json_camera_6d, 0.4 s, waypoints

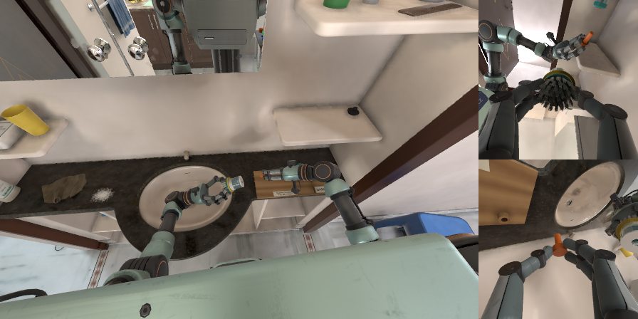R 123 58 718, -71 7 70, -68 18 -71, 15, tips 0 -16 145, 12 15 146, -12 17 147. L -53 104 654, 92 -32 -24, -6 -70 71, 39, tips 0 28 145, 12 -28 146, -12 -28 146. Base. Camera 1604, 0 -58 -82
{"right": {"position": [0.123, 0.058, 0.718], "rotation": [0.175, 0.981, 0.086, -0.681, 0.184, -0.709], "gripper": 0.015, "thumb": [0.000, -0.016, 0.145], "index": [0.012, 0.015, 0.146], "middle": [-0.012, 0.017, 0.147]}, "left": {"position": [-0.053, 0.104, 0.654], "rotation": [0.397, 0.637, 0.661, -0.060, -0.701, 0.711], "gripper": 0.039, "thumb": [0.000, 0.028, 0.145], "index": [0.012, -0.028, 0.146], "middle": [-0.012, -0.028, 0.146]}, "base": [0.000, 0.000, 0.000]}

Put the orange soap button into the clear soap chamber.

{"right": {"position": [0.090, 0.061, 0.644], "rotation": [-0.056, 0.998, 0.041, -0.369, 0.018, -0.929], "gripper": 0.000, "thumb": [0.000, -0.007, 0.141], "index": [0.012, 0.008, 0.144], "middle": [-0.012, 0.008, 0.144]}, "left": {"position": [-0.053, 0.104, 0.654], "rotation": [0.397, 0.637, 0.661, -0.060, -0.701, 0.711], "gripper": 0.024, "thumb": [0.000, 0.003, 0.136], "index": [0.012, -0.009, 0.140], "middle": [-0.012, -0.009, 0.141]}, "base": [0.000, 0.000, 0.000]}
